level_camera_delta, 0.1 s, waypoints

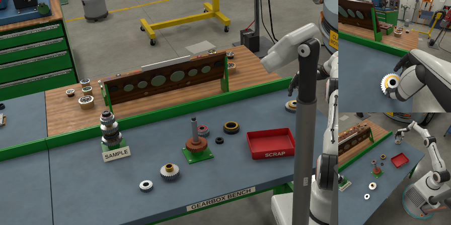R 501 1181 1918, -44 89 -14, -32 -1 95, 44, tips 21 22 176, 21 111 178, 9 62 105, -14 57 94, -30 56 84. Base. Camera 1249, -6 53 85, 99 12 0

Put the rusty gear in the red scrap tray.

R496478498500500500512t500490500i500510500m499500500l500500501 B500500500
